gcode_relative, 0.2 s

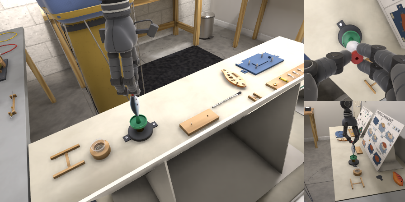R 649 -79 191, 10 -4 -99, 79 -61 11, 7, tips 0 -16 176, 15 13 177, -15 16 178. Base. Camera 1037 -197 484, -68 30 -66, 48 87 -10

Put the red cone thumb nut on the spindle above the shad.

G91 G1 X-0.4 Y1.2 Z0.0 A-0.1 B0.3 C-19.7 S0.0
M100 (thumb) 0.0 -2.0 1.0
M100 (middle) 0.0 1.0 0.0
